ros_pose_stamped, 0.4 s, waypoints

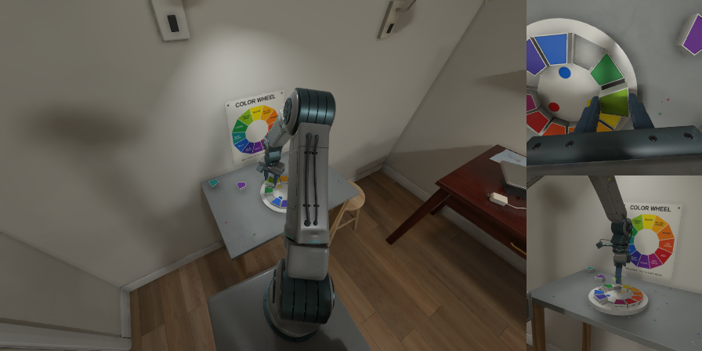R 554 -169 62, 0 1 -100, 82 57 1, 40. Base. Camera -3 118 749, 63 -28 -72, -40 -92 0
pose: {position: {x: 0.5535, y: -0.1687, z: 0.0625}, orientation: {x: -0.464, y: -0.886, z: -0.003, w: 0.000}}
gripper: {position: 0.0399}
base: {forward: 0.0000, left: 0.0000, turn_left: 0.000}

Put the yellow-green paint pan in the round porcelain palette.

pose: {position: {x: 0.5530, y: -0.1699, z: 0.0528}, orientation: {x: -0.465, y: -0.885, z: -0.003, w: 0.000}}
gripper: {position: 0.0339}
base: {forward: -0.0001, left: 0.0000, turn_left: 0.000}
